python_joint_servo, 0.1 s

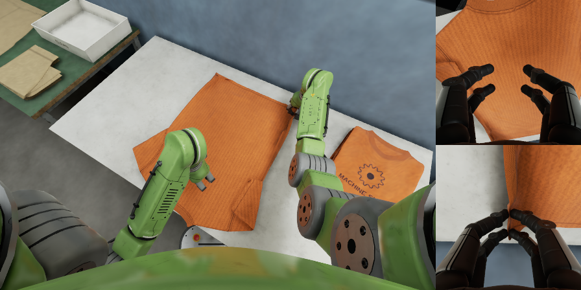R joints 14 23 13 64 146 101 69, 635 -350 47, 27 -12 -96, 42 91 1, 0, tips 18 -5 148, 18 10 148, -18 7 148, -18 -8 148. L joints -32 -50 66 102 115 151 13, 307 69 137, 9 0 -100, 71 70 6, 44, tips 19 30 147, 18 -30 146, -18 -30 146, -18 30 146. Torso joints 747. Base. Head 0 63. Camera 95 0 774, 45 0 -89, 0 -100 0
right.servo_j([0.247, 0.404, 0.233, 1.125, 2.548, 1.762, 1.210])
right.gripper.move(0.000)
right.move_thumb(0.018, -0.005, 0.148)
right.move_index(0.018, 0.010, 0.148)
right.move_middle(-0.018, 0.007, 0.148)
right.move_ring(-0.018, -0.008, 0.148)
left.servo_j([-0.562, -0.865, 1.153, 1.779, 2.001, 2.629, 0.227])
left.gripper.move(0.044)
left.move_thumb(0.019, 0.030, 0.147)
left.move_index(0.018, -0.030, 0.146)
left.move_middle(-0.018, -0.030, 0.146)
left.move_ring(-0.018, 0.030, 0.146)
torso.move(0.747)
base.move(0.000, 0.000, 0.000)
head.move(-0.001, 1.101)

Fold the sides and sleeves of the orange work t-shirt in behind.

right.servo_j([0.259, 0.386, 0.242, 1.143, 2.534, 1.777, 1.226])
right.move_thumb(0.019, 0.016, 0.137)
right.move_index(0.018, -0.019, 0.133)
right.move_middle(-0.018, -0.019, 0.133)
right.move_ring(-0.018, 0.019, 0.133)
base.move(-0.005, -0.012, 0.029)
